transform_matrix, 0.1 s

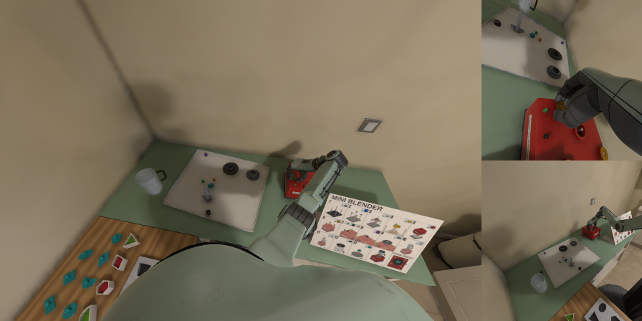R 405 -548 143, 0 0 -100, 93 37 0, 16, tips 20 39 147, 31 74 149, 8 74 149, -14 50 71. Base. Head -29 49. Camera 98 -38 893, 57 -31 -76, -48 -88 0
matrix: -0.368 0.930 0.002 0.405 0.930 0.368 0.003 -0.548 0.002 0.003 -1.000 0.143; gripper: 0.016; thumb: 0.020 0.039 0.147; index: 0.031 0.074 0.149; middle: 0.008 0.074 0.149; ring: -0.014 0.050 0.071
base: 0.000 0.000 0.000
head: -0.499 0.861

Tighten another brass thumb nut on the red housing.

matrix: -0.100 0.995 0.003 0.404 0.995 0.100 0.003 -0.547 0.002 0.003 -1.000 0.143; gripper: 0.001; thumb: 0.022 0.064 0.139; index: 0.029 0.062 0.146; middle: 0.007 0.061 0.144; ring: -0.014 0.050 0.069
